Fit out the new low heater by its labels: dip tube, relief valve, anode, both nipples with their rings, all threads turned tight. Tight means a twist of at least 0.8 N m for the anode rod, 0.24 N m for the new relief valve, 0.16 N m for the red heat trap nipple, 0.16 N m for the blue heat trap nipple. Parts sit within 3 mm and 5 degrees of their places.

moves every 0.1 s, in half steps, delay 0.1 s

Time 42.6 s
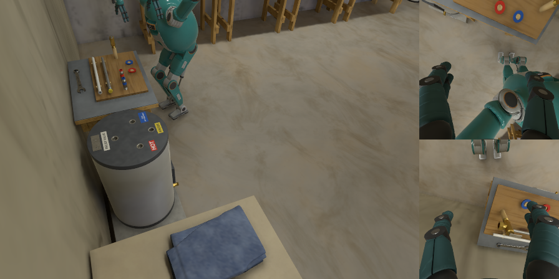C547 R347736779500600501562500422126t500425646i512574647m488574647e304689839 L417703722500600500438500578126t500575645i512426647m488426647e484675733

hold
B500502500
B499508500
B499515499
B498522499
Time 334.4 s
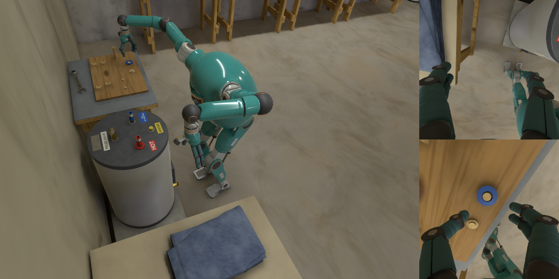C547 R363778725500600499563500577071t500455645i512543646m488544647e437719713 L487743458500600500448500586126t500575645i512426647m488426647e558689479

hold
hold
hold
R493504502
R488510504
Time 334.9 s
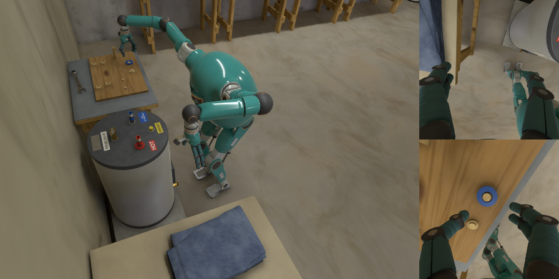C547 R363778725500600500563500577071t500455645i512543646m488544647e436719713 L487743458500600500448500586126t500575645i512426647m488426647e558689479

R484524502
R484538502
R490548503e481490488
R497552503e485484488
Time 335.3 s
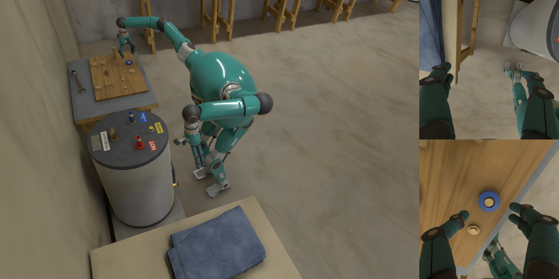C547 R360786726500600499563500577071t500455645i512543646m488544647e432717710 L487743458500600500448500586126t500575645i512426647m488426647e558689479

R499550502e487486489
R500544500e487492489
R498528499e488496491
R500514500e495498496
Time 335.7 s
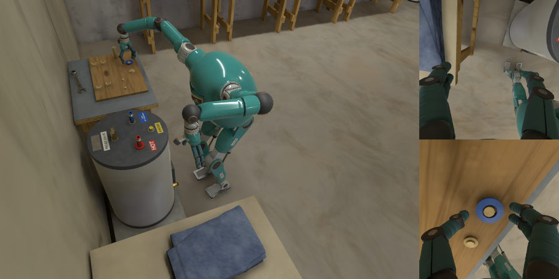C547 R360795726501600500563500577071t500455645i512543646m488544647e428715708 L487743458500600500448500586126t500575645i512426647m488426647e558689479

R500504500e500500500
Re500500500
R500500500
Rt500504500i500496500m500496500
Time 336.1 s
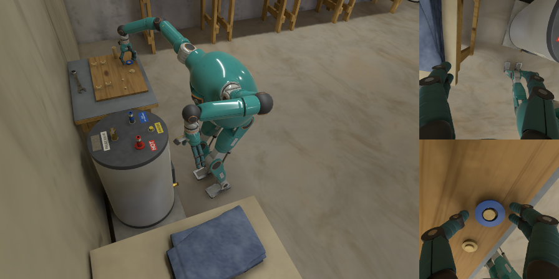C547 R360796726500600500563500577071t500455645i512543646m488544647e428715708 L487743458500600500448500586126t500575645i512426647m488426647e558689479

Rt500512500i500488500m500488500
Rt500512500i500488500
Rt500512500i500488500m500488500
Rt500501500i500499500m500499500
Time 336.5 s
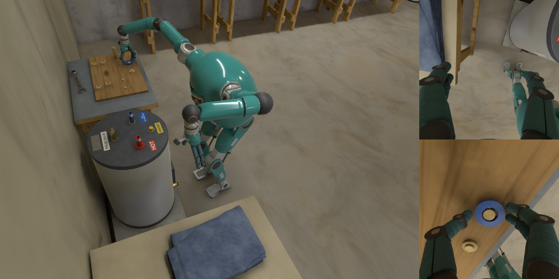C547 R360796726500600499563500577051t500465645i512533646m488534647e428715708 L487743458500600500448500586126t500575645i512426647m488426647e558689479

Rt500505499i500496500m500496499
Rt500510498i500494499m500492498
Rt500514497i500491498m500489498
Rt500512497i500492498
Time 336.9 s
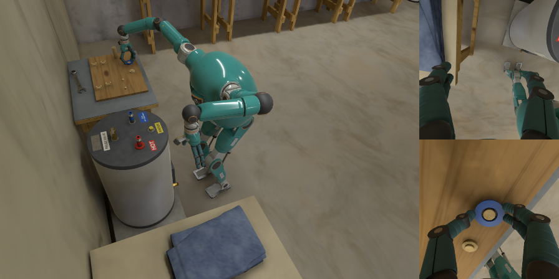C547 R360796726500600499563500577045t500469645i512530646m488532646e428715708 L487743458500600500448500586126t500575645i512426647m488426647e558689479

Rt500513497i500490498m500488498
Rm500488498
hold
Rt500513497
hold
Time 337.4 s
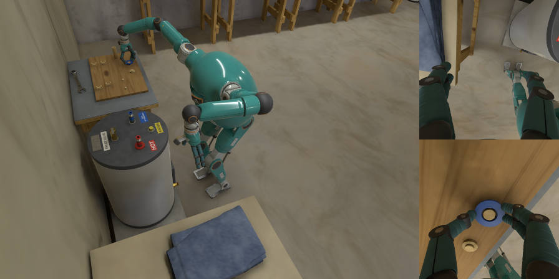C547 R360795726500600499563500577043t500469645i512528646m488531646e428715708 L487743458500600500448500586126t500575645i512426647m488426647e558689479

R500496500502496501500
R500490500502490501500
R500476500500480500500
R499458497500472500500t500512497i500493499m500490498e509494506
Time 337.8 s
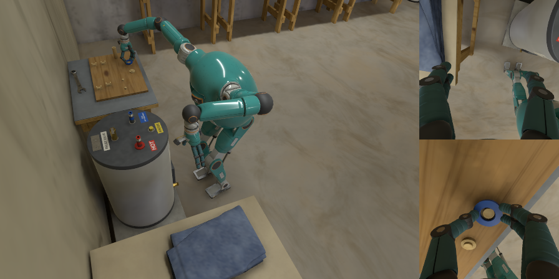C547 R359793726500600500557500582035t500473644i512525645m488527646e430715709 L487743458500600500448500586126t500575645i512426647m488426647e558689479

R503444493500470500500
R507440481500468500500m500490498
R509442450500468500500
R517448420501468498500
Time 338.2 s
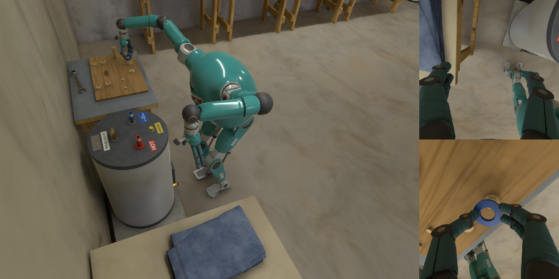C547 R361778718500600500533500595035t500473645i512524646m488527646e435714711 L487743458500600500448500586126t500575645i512426647m488426647e558689479

R522462397501468498500t500511497m500491498
R524478385500468500500t500510498i500494499
R526490381498468499500i500495499m500492499e505506504
R526498379498468499500t500510497
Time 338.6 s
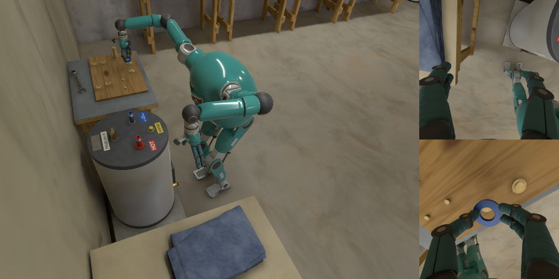C547 R366774696500600500511500599035t500473645i512524646m488527646e439714713 L487743458500600500448500586126t500575645i512426647m488426647e558689479

R524502380498468499500t500509497i500496499m500493499
R525500377498468499500t500508498i500497500m500494499
R525500377498468499500t500507498
R526500381500468500500t500506498i500498499m500495499
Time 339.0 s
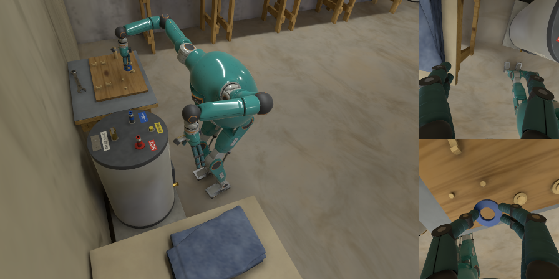C547 R372774666500600500483500599035t500473645i512525646m488527646e434712711 L487743458500600500448500586126t500575645i512426647m488426647e558689479

R526500381500468500500
R526500379498468499500t500505498i500498499m500496499
R524500380498468499500t500506498
R526500381499468497500t500507498i500497500m500494499
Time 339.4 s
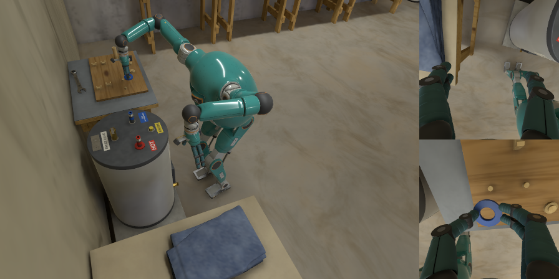C547 R377774643500600500463500593036t500473645i512525646m488527646e423709702 L487743458500600500448500586126t500575645i512426647m488426647e558689479

R526500379498468499500t500509498i500496499m500493499e439482431
R524500380500468500500i500495499m500492499e442480425
R524496380500468500500t500510498i500494499e443478415
R526500379498468499500i500495499e448480408
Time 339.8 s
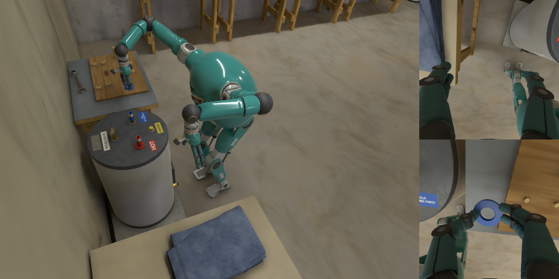C547 R383774616500600501441500581035t500473645i512525646m488527647e409705685 L487743458500600500448500586126t500575645i512426647m488426647e558689479

R526500379498468499500t500508497i500496499e453484402
R526500381500468500500t500507498i500497500m500494499e460486396
R526500379499468502500t500505499i500498500m500495499
R526500381497468501500t500505499
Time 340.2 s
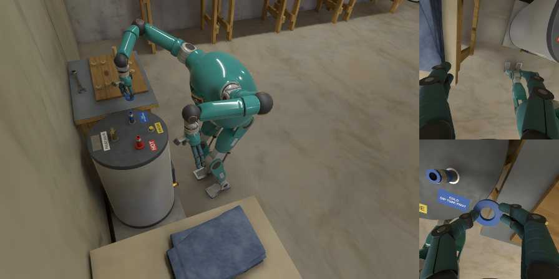C547 R389774589500600501423499564036t500473645i512525647m488527647e400702661 L487743458500600500448500586126t500575645i512426647m488426647e558689480

R523504393498468499500m500496499
R520508407500470500500t500504498i500499499
R514508437500478500500t500504499
R506502468498488499500i500499500m500497500
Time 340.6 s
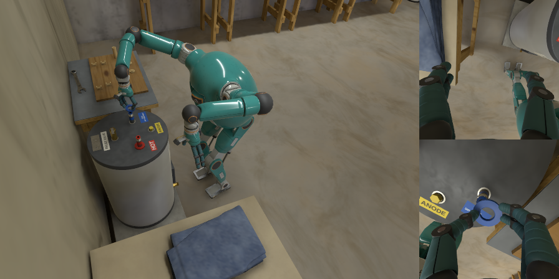C547 R393776569500600501411500546036t500473645i512525646m488527647e397703642 L487743458500600500448500586126t500575645i512426647m488426647e558689479

R502500490497494501500t500506499i500498500m500496499
R501500498t500508498i500497500m500494499e503490497
Rt500507498e503492499
Rt500497501i500502500m500501500
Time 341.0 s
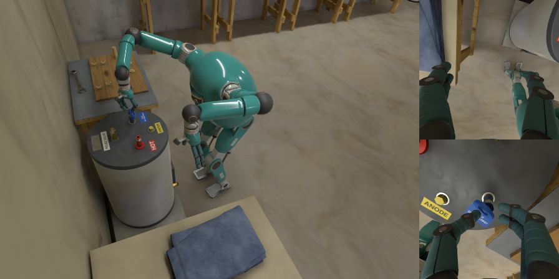C547 R393776568500600500410500543026t500479644i512523646m488523646e397702641 L487743458500600500448500586126t500575645i512426647m488426647e558688479

Rt500494502
hold
hold
hold
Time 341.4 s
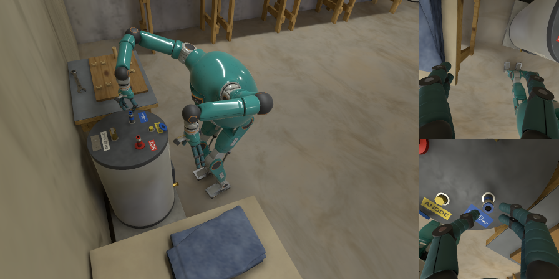C547 R393776568500600500410500543034t500474646i512526646m488525646e397702641 L487743458500600500448500586126t500575645i512426647m488426647e558689479

hold
hold
hold
hold
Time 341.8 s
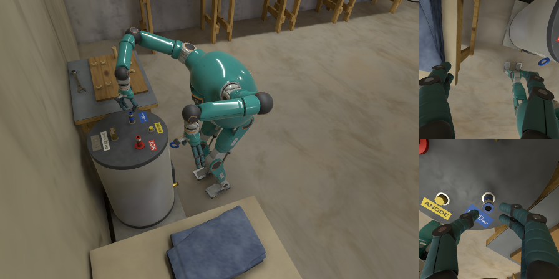C547 R393776568500600500410500543035t500474646i512526646m488526646e397702641 L487743458500600500448500586126t500575645i512426647m488426647e558689479

hold
hold
hold
hold
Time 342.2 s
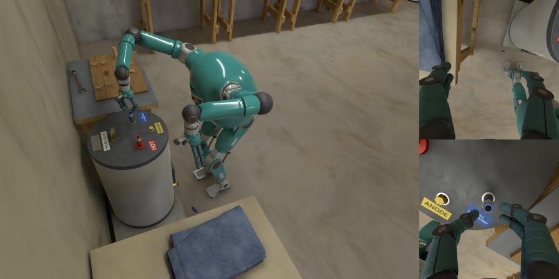C547 R393776568500600500410500543035t500474646i512526646m488526646e397702641 L487743458500600500448500586126t500575645i512426647m488426647e558689479

hold
hold
hold
hold
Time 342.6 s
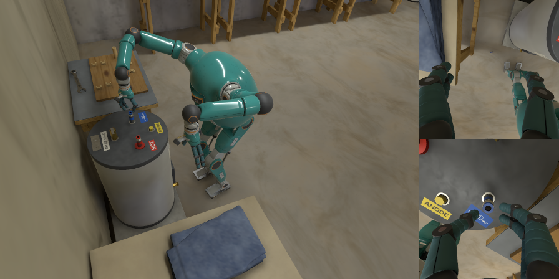C547 R393776568500600500410500543035t500474646i512526646m488526646e397702641 L487743458500600500448500586126t500575645i512426647m488426647e558689479

hold
hold
hold
hold
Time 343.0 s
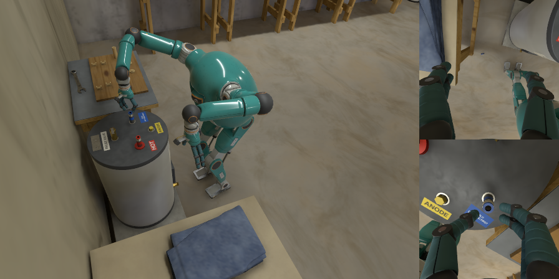C547 R393776568500600500410500543035t500474646i512526646m488526646e397702641 L487743458500600500448500586126t500575645i512426647m488426647e558689479

hold
hold
hold
hold
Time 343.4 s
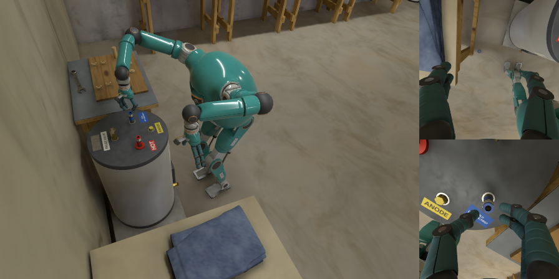C547 R393776568500600500410500543035t500474646i512526646m488526646e397702641 L487743458500600500448500586126t500575645i512426647m488426647e558689479

hold
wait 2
Rt500498501i500502501m500502501
Rt500489503i500512503m500512503
Rt500474504i500524504m500527504
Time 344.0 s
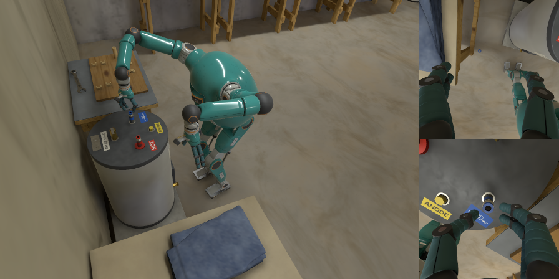C547 R393776568500600500410500543047t500468648i512532648m488532648e397702641 L487743458500600500448500586126t500575645i512426647m488426647e558689479

Rt500458501i500539501m500541501
Rt500464498i500538497m500534498
Rt500477496i500526496
Rt500489497m500512497
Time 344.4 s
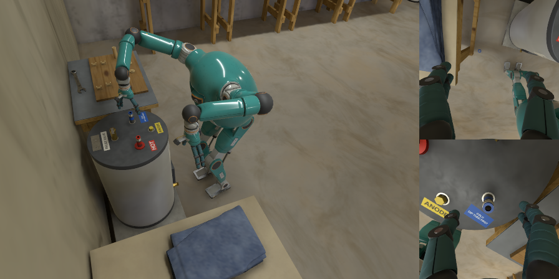C547 R393776568500600500410500543121t500430648i512570648m488567648e397702641 L487743458500600500448500586126t500575645i512426647m488426647e558689479

Rt500494497
Rt500496498m500504499
R500494500t500507499i500493499m500492499
R500480500t500512500i500489500m500488500
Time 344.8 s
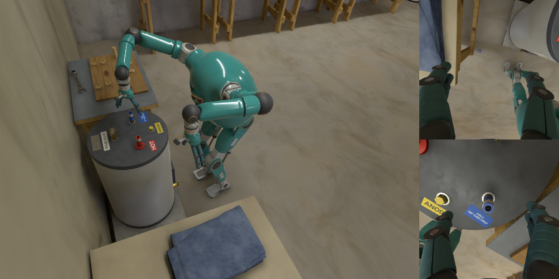C547 R393775568500600500410500543126t500426645i512572647m488572647e397702641 L487743458500600500448500586126t500575645i512426647m488426647e558689479

R502466505500488500500t500512500i500489500m500489500
R509454516500466500500t500510500i500489500m500489500
R520456536500440500500t500507500i500489500m500489500
R533476558500416500500t500506500i500489500m500489500
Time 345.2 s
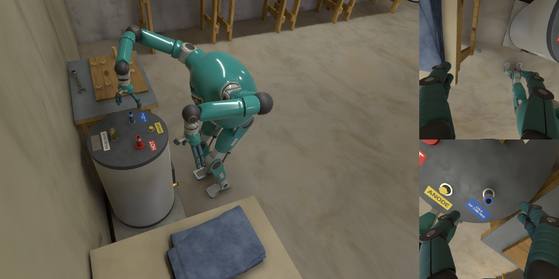C547 R396766572500600499402500519099t500440646i512557647m488557647e398700646 L487743458500600500448500586126t500575645i512426647m488426647e558689479

R543494577502402501500t500506500i500489500m500490500e509500575
R547500588502396501500t500506500i500489498m500489498e515500581
R549500588502396501500t500507500i500489494m500489494e518506585
R551502589503396499500t500508499i500488488m500488489e522512586
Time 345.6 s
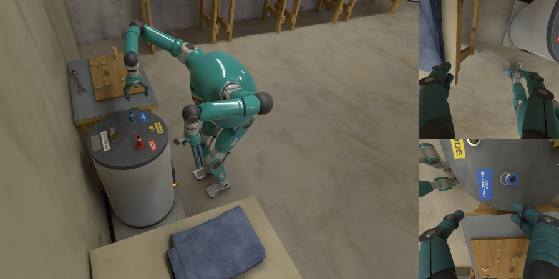C547 R407765592499600500422499437075t500449646i512541643m488541644e401700665 L487743458500600500448500586126t500575645i512426647m488426647e558688479

R548502584503398499500t500509498i500488486m500488486e528508582
R543502577503400499500t500509495i500489489m500489489
R534498561501414498500t500509491i500490494m500490493
R521500539501440498500t500510488i500491498m500490498
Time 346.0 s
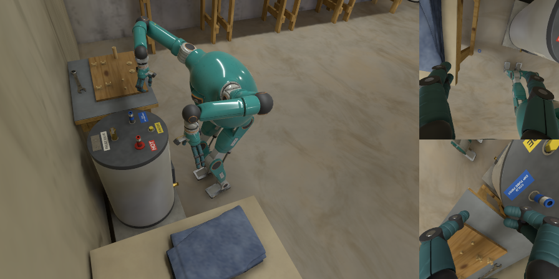C547 R416766608500600499479499402050t500460639i512528631m488528631e408703681 L487743458500600500448500586126t500575645i512426647m488426647e558689479

R509500516502466501500t500511488i500495499m500494499
Rt500510492i500496500m500496500
R500500500t500507496
Rt500506499
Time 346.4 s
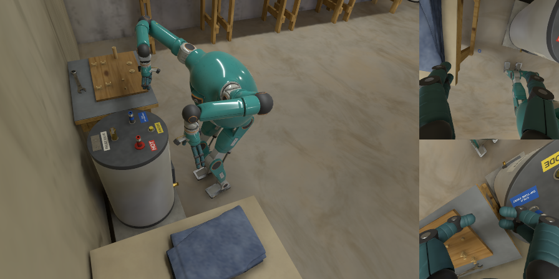C547 R416766609500600500489500401035t500471629i512523631m488523631e409703683 L487743458500600500448500586126t500575645i512426647m488426647e558688479

Rt500505500
Rt500505500
Rt500502500 B500501502
Ri500498499m500498499 B499505510
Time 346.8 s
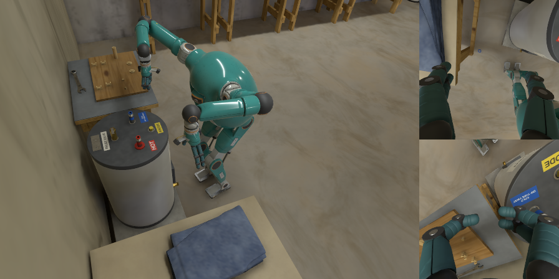C547 R416766608500600500490500401029t500476629i512522631m488522631e409703683 L488743458500600500448500585126t500575645i512426647m488426647e559688479

Ri500499500m500499500 B498511521
B497518532
Rt500501500 B496523542
B495527550
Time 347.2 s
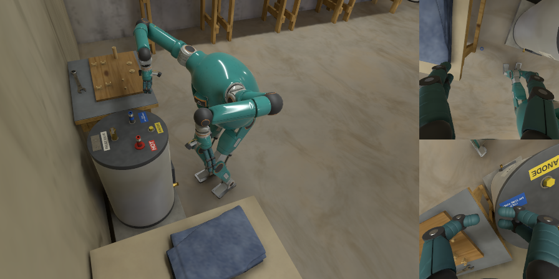C547 R421766594500600500498500400028t500476629i512521630m488522630e407703667 L506743450500600500441500580126t500575645i512426647m488426647e575688478

B494531556
B494533560
B493534562
B493534562
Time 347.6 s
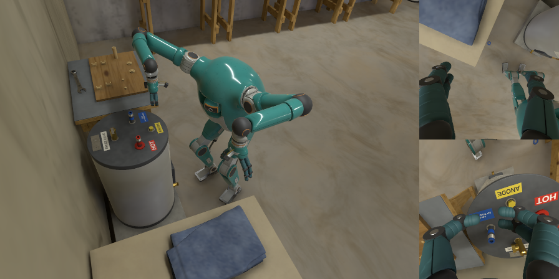C547 R435766565500600500516500401027t500477629i512522631m488522630e407703634 L544743439500600500427500568126t500575645i512426647m488426647e607689479

B493533561
B494530557
B495526549
B496521540
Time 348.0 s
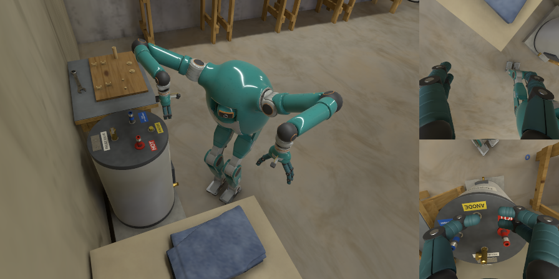C547 R453766540499600500533501406027t500477629i512522631m488522630e413703604 L582743435499600500416500555126t500575645i512426647m488426647e637689486

B497517532
B498511521
B500505509
B501503506
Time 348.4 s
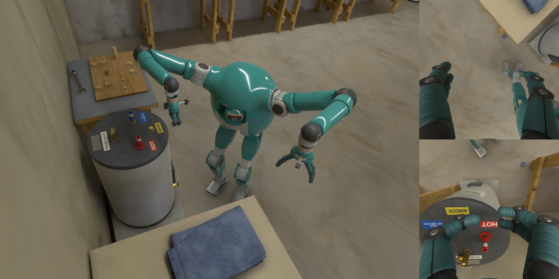C547 R461766531499600500540500408027t500477629i512522631m488522630e417703592 L597743436500600500413500548126t500575645i512426647m488426647e648689490

B503507514
B506514527
B508521539
B509526548
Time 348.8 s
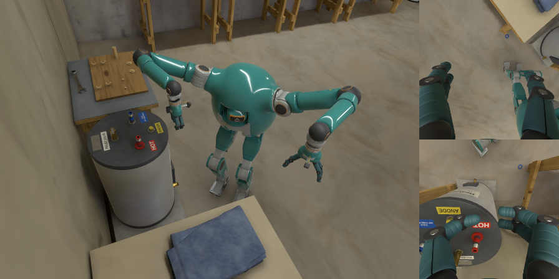C547 R470766517500600500548500412027t500477629i512522631m488522630e420703577 L615743435500600500408500540126t500575645i512426647m488426647e658688493

B510531556
B511533561
B512535565
B512535565
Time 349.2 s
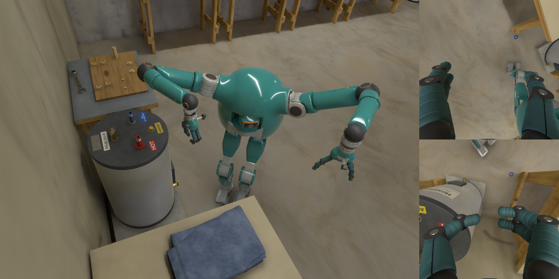C547 R495766491500600500564500423027t500477629i512522631m488522630e434703542 L652743437500600500402500522126t500575645i512426647m488426647e683689502

B512534563
R499500502 B511532560
B509528552
B508523544
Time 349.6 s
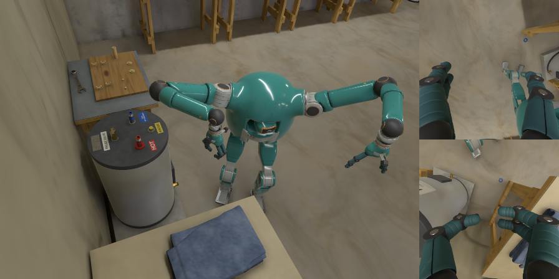C547 R521766472499600500576501435027t500477629i512522631m488522630e453703510 L686743446500600500400500505126t500575645i512426647m488426647e706689516

B507518535
B505512524
B502506511
hold
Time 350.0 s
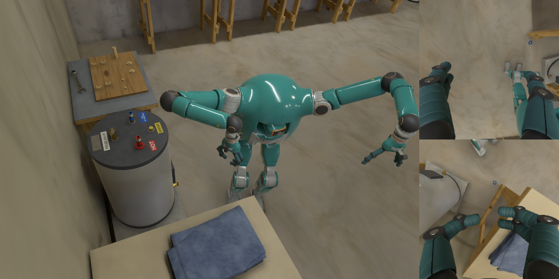C547 R531766466499600500580501440027t500477629i512522631m488522630e463703497 L697744450500600500400500499126t500575645i512426647m488426647e714689523

hold
hold
hold
hold
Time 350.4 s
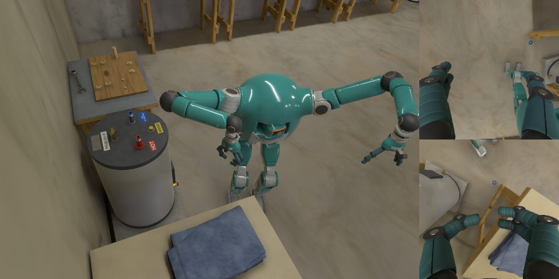C547 R530766466500600500580500440027t500477629i512522631m488522630e463703497 L696743451500600500400500499126t500575645i512426647m488426647e714688523

hold
hold
R500508500500494500500
R503522499500484500500
R505550498500468500500
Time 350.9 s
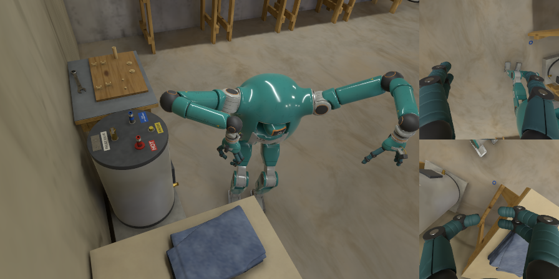C547 R530767466500600500582500443027t500477629i512522631m488522630e463704497 L696743451500600500400500499126t500575645i512426647m488426647e714688523

R506578496500454500500
R506600496500446500500
R509610495500444500500
R509614495500444500500e520540456
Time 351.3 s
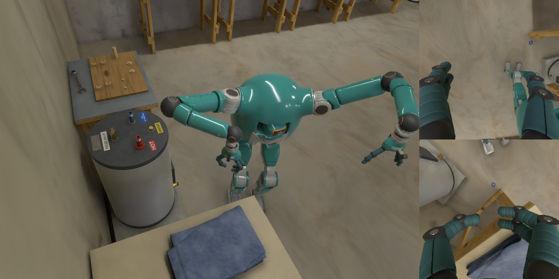C547 R532789465500600500598500480027t500477629i512522631m488522630e464711490 L696743451500600500400500499126t500575645i512426647m488426647e714688523

R509614495500444500500
R508612497498444499500
R508612497498446499500
R509612495500444500500
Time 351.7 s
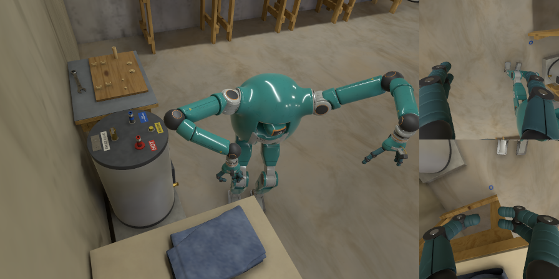C547 R534814465500600500597500523027t500477629i512522631m488522630e469723481 L696743451500600500400500499126t500575645i512426647m488426647e714688523

R509612495500444500500e530560462
R509612495498444499500e533560466
R509612495498444499500e533564470
R508612497498446499500e536566474
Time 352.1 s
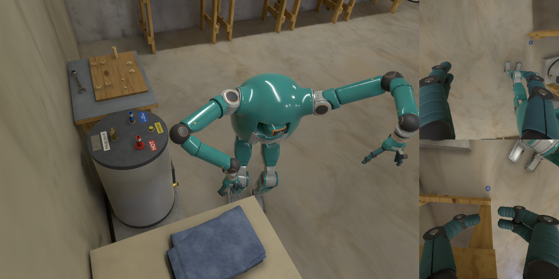C547 R536839463500600501579499562027t500477629i512522631m488522630e476737473 L696743451500600500400500499126t500575645i512426647m488426647e714688523

R509612495497446501500
R509610495499446502500
R509608495500452500500
R508602497500466500500
